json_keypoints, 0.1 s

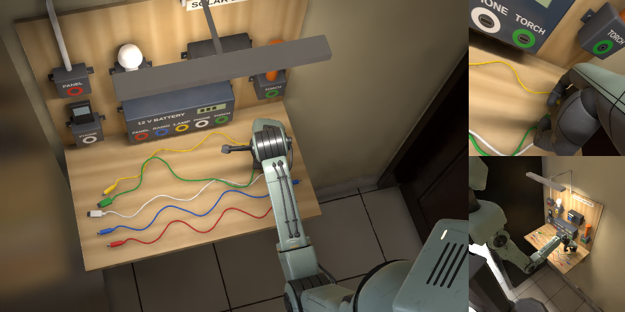R 574 -261 940, -10 7 -99, 66 -74 -12, 12, tips 23 35 129, 24 79 131, 8 53 90, -14 49 79. Base. Camera 134 317 2405, 29 -32 -90, -64 -76 7
{"arm": {"points": [586.0, -269.7, 1058.9, 562.9, -248.8, 941.9, 584.2, -272.7, 937.9], "thumb": [22.7, 34.5, 128.9], "index": [23.6, 79.0, 130.7], "middle": [8.3, 52.8, 89.8], "ring": [-13.6, 48.6, 79.3]}, "base": [0.0, 0.0, 0.000]}

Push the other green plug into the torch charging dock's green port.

{"arm": {"points": [579.9, -269.8, 1058.5, 563.7, -245.7, 941.0, 579.4, -273.7, 937.5], "thumb": [22.8, 34.3, 128.9], "index": [23.6, 79.1, 130.6], "middle": [8.3, 52.8, 89.9], "ring": [-13.6, 48.6, 78.8]}, "base": [0.0, 0.0, 0.001]}
